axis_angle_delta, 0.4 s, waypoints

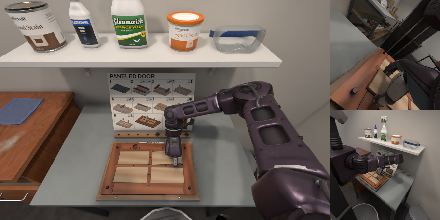R 359 -105 46, -1 0 -100, -99 17 1, 58, tips 12 4 104, 20 75 105, 5 75 106, -9 36 47, -18 35 42. Base. Camera 129 -16 619, 66 -12 -74, -17 -98 0

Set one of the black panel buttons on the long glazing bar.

position: 0.0 0.0 0.7; gripper: 6.3; thumb: 0.0 -0.3 0.0; index: 0.0 0.3 0.0; middle: 0.0 0.2 0.0; ring: 0.0 -0.2 0.5; little: 0.0 -0.1 0.2
base: 0.0 0.0 0.0
